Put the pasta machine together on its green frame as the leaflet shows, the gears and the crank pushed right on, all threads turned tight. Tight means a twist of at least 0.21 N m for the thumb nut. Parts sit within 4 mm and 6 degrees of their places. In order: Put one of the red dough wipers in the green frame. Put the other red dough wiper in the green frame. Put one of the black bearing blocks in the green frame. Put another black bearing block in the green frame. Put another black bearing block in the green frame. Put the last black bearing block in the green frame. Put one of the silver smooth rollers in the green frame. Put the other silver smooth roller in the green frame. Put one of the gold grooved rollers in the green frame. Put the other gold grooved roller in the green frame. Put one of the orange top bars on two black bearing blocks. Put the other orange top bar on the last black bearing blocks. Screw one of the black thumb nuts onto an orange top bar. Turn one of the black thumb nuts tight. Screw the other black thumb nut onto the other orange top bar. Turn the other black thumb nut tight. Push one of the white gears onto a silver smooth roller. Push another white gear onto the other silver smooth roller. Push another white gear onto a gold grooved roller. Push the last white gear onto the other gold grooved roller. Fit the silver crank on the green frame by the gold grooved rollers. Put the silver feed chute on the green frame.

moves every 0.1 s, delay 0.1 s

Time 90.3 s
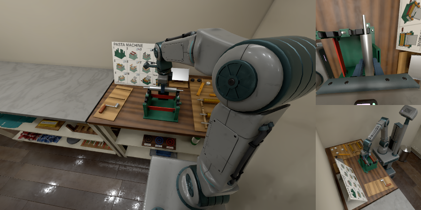C549 R509605368502600510513490599027e538523283

R501505500
R500507500
R500508500
R500508500
R500509500
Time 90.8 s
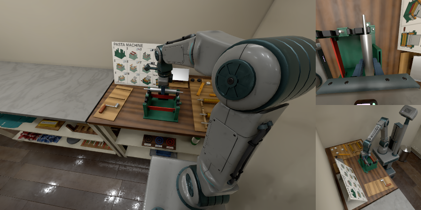C549 R510609368502600510514490599027e538524284

R500508500
R500506500
R500504500
hold
hold
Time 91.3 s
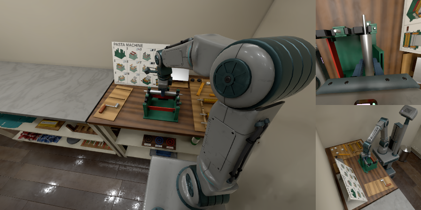C549 R510613368502600510514490599027e538524285

hold
R500501500500500500510
R500501500500500500508
hold
hold
R501500500
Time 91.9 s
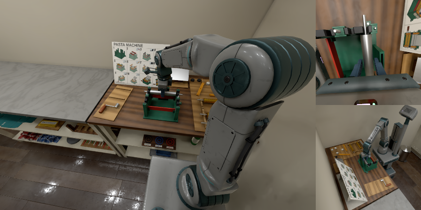C549 R510613368502600510514490599035e538524285

hold
hold
R500490499
R501480497
R509474492
R520474487499500500500
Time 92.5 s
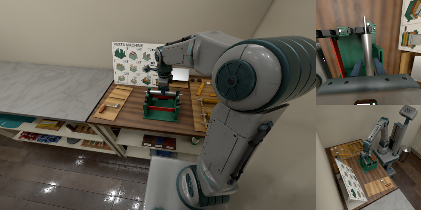C549 R510607367502600510514490599035e538523283

R531473482
R538472479498500500500
R543474477
R545480477498500501509
R547488478498500501500
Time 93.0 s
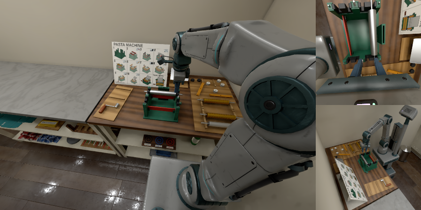C549 R531593356501600507514493599040e542520265

R549496479498500500500
R550506479498500500500
R549513479498500500500
R547519478498500499500
R545522477498500499500
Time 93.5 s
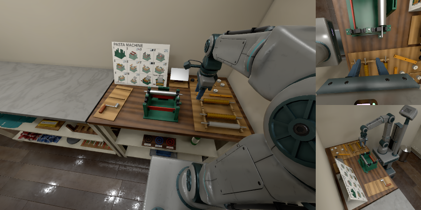C549 R555595345500600504514496599044e542520257

R543523475498500500500
R541525475498500500500
R540526474
R539526473498500500500
R536524474
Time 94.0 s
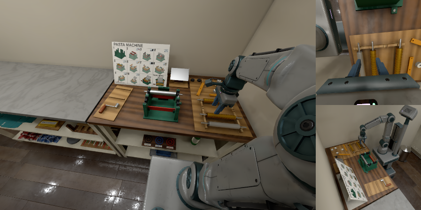C549 R577608331500600501513499599044e543520255

R532522478
R524517484499500499500
R516512489
R509506494
R505502497500500500500
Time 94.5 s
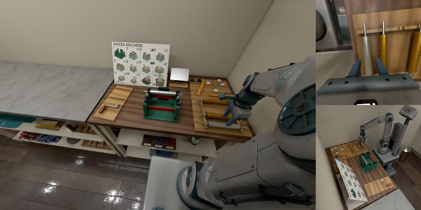C549 R590618322500600500513500599044e545520257

R502501499
hold
hold
hold
hold
R500507500
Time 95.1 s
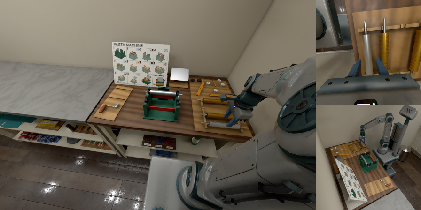C549 R591618322500600500513500599044e545520258

R499515500
R499518500
R500517500
R500515500
R500514500
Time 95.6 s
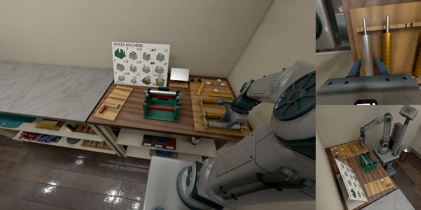C549 R590626322499600499513501599044e547520262

R500509500
R500505500
hold
hold
R500500500500500500460
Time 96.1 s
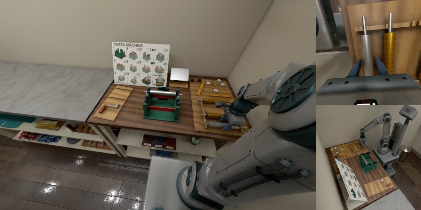C549 R590629322500600500513500599044e548520264

R500500500500500500460
R500500500500500500467
hold
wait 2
R500491500
R501480501
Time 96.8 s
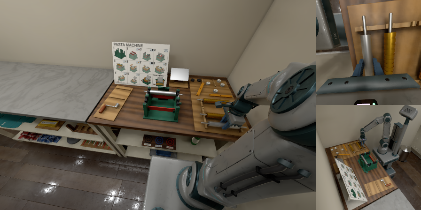C549 R590629322499600499513501599027e548520263

R502466502500500498500
R503456503500500497500
R502449504501501497500
R502447506501501496500
R497449510501501494500
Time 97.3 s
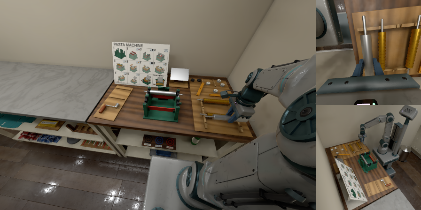C549 R591608323504600500514499599027e543520253

R489453515501501493500
R477465523502502491500
R467479529503502489500
R460488530505501489500
R457491528507501490500
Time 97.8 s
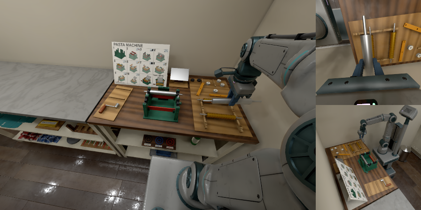C549 R583590333518598503516494599027e541520250

R454492525509501491500
R452492524511500492500
R452491521512499493500
R451491519513499494500
R450491518515498496500
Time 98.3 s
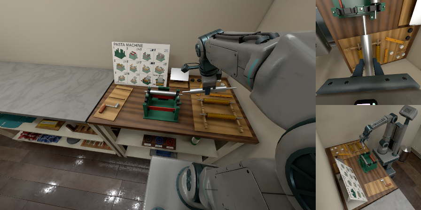C549 R559586346535592519514475596027e539520248

R449491516517497498500
R449491514518496501500
R450491512518495502500
R453492511517494505500
R457497510515493507500
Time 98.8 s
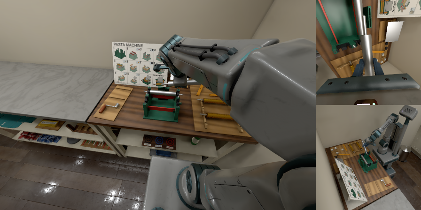C549 R529581355535579550508444583027e538521243

R464515510514493508500
R470532510513493509500
R477541509511494508500
R483540507509495507500e489499509
R488533504506496505500e489499509
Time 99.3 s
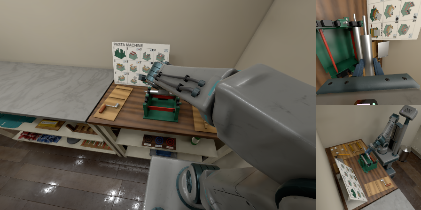C549 R513592360518569570508428569027e536521244

R493523502504497503500
R497513501502498502500
R499506501
R499502500
hold
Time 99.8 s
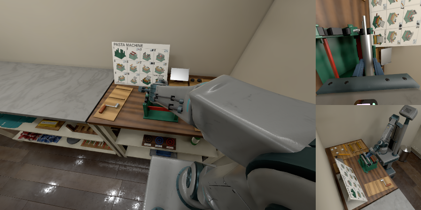C549 R509603362510565575509424564027e532521247

hold
R501499500
hold
R500499500501500500500
hold
hold
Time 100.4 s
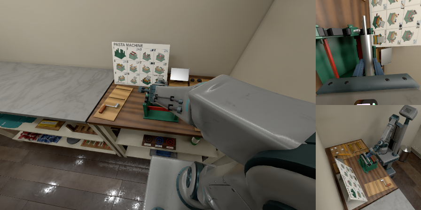C549 R509603362511565576509424564027e532521247

R501503500
R500506500
R500507500
R500507499
R500508499
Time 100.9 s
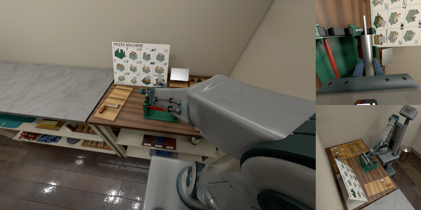C549 R509606362511565576509424564027e532521249

R500509500
R500509500
R500509500
R500507499
R500505499
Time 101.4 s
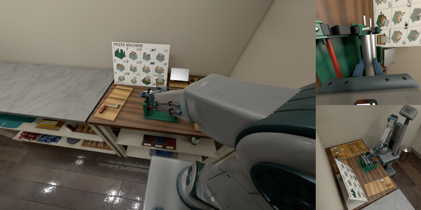C549 R509611362511564576509424564027e533520253

hold
R500500500
hold
hold
R501500500500500500510
R501500500500500500508
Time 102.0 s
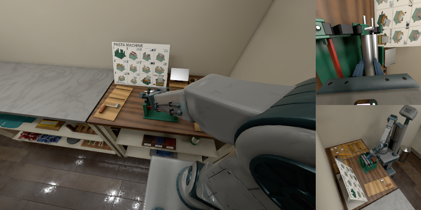C549 R509612362511564576509424564027e533520254

hold
R500500500
hold
hold
R499494493
R499485486
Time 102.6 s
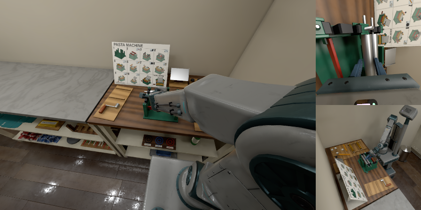C549 R509612362511564576509424564035e533520254

R498473486499500500500
R499465493496500500509
R506460503492500501500
R515461509489500502500
R530476515487500502500
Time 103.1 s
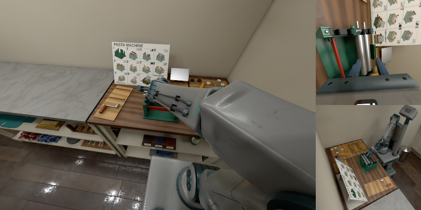C549 R509597358511569572509427568044e535521242

R543493518486500501500
R552501515486500501500
R555502510487500502500
R556502504488500502500
R555502501488500501500
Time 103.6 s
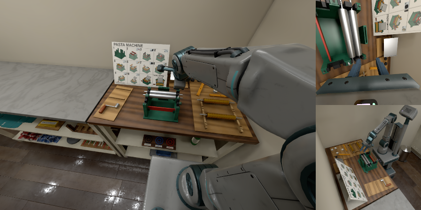C549 R534591365507586551512449585044e542520251

R555502495488499501500
R554503489488500501500
R551511481488500501500
R546519476488500501500
R542526472488500501500
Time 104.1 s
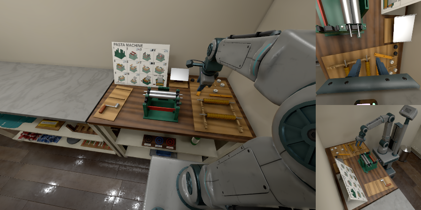C549 R560594361504594533513467594044e544520256

R541529471488500501500
R539531471488500501500
R537531472489500501500
R534529474489500501500
R531526476490500501500
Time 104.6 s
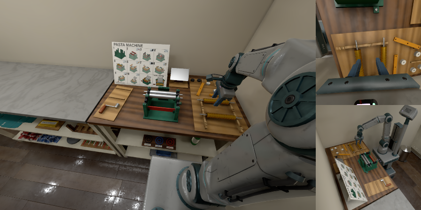C549 R583610344501599510513490599044e547520265

R523521482492500501500
R516514487495500500500
R509507493
R504503497499501500500
R501501499
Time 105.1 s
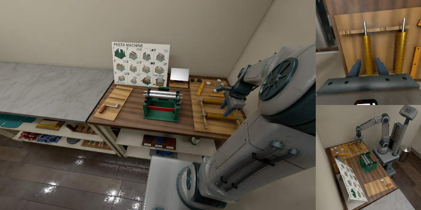C549 R592619337500600500513500599044e549521271

hold
hold
R500500500
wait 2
R500508500
R500515500
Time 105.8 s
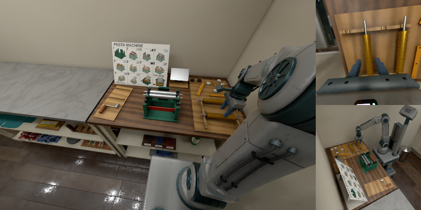C549 R592619337500600500514500599044e549521271

R500518500
R500517500
R500516500
R500513500
R500509500
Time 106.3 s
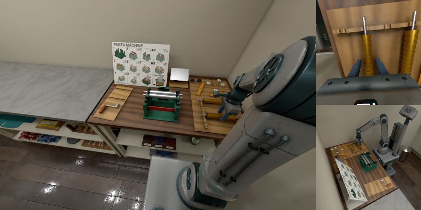C549 R592628337499600500514501599044e550522275

R500505500
hold
hold
R500500500500499500460
R500500500500499500460
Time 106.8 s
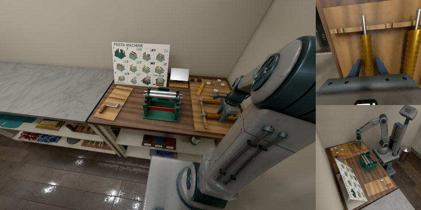C549 R592630337499600500513501599027e551522277

R500500500500500500473
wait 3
R499490500
R496479501
R490466502501500500500
R484457503502500500500
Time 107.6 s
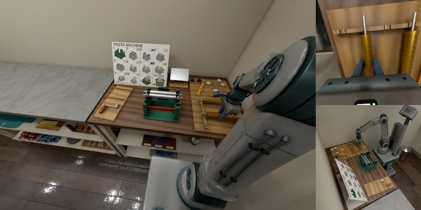C549 R592626337499600500513501599027e550522274

R478451504503500500500
R474450505
R468455508502500499500
R461463511503500499500
R454473514503500500500
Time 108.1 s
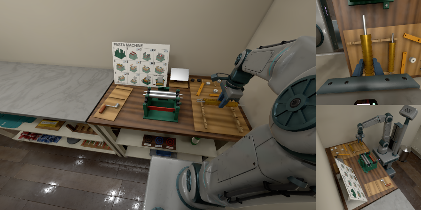C549 R579602339500600503514497599027e546520259

R450482517503500500500
R448488517503500500500
R446490514504500500500
R445491510504500500500
R445491507503500500500
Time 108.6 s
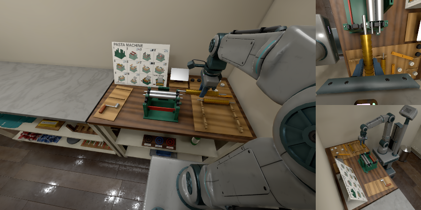C549 R553592347502600509514490599027e544520255

R445491504503500500500
R445492502503500500500
R446497500504500500500
R449505499503500500500
R458520500503500500500
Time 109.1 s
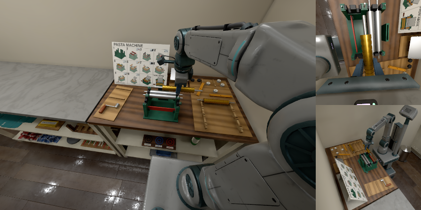C549 R521589350503599516514483598027e542520256

R469532502
R480532502502499500500
R487524501
R493513500501500500500
R497506501
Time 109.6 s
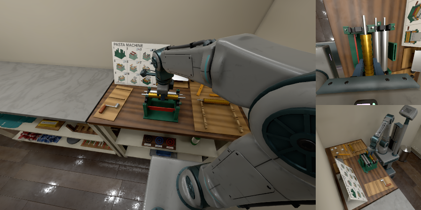C549 R508603350503598519513480597027e540520262

hold
hold
hold
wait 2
R500502499
R500506499501500500500
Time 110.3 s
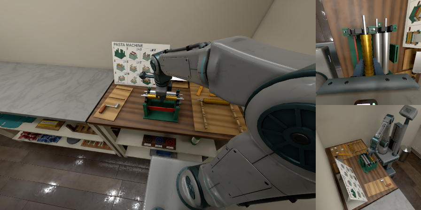C549 R507604350503598520513480597027e540520262

R500508500
R500507500
R500508500
R500508499
R500509499
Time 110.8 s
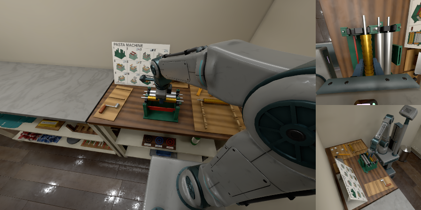C549 R507609350503598520513479597027e539520264

R500508500
R501507500
R501504500
hold
R500500500
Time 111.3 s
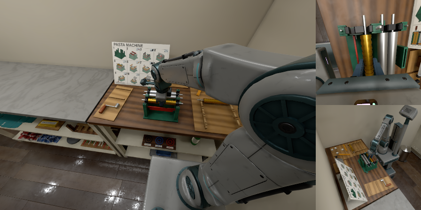C549 R507613350503598520513479597027e539520265

hold
hold
R500501500500500500510
R500501500500500500508
hold
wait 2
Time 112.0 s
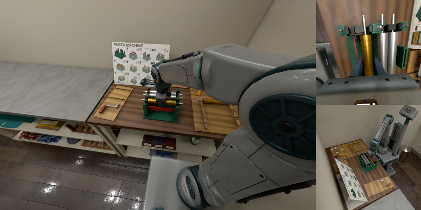C549 R507613350503598521513479597035e539520265

hold
R500490498
R501480496
R508472497499500500500
R516469501498500499500
R526466505497500498500
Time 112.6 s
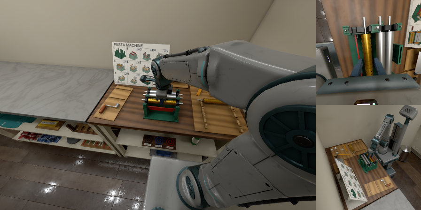C549 R510604349503598520513480597035e540520260

R535466507497500498509
R544475509496500498500
R550487510496501497500
R552498511496501497500
R553504511496500497500
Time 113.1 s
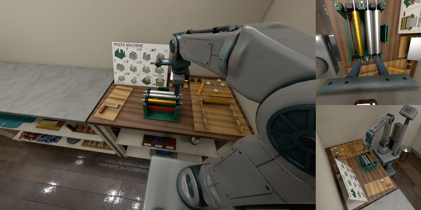C549 R528592353507599514513485598044e542520260

R553509511497500498500
R552513511497500498500
R551516511497501497500
R550519511496501497500
R549521510497500497500
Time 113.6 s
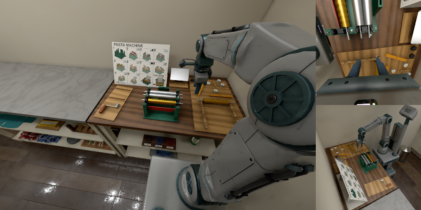C549 R556597359511599507513491599044e544520269

R548523510497500497500
R547525509497500497500
R546527510497500498500
R542525508497500498500
R536522507497501498500
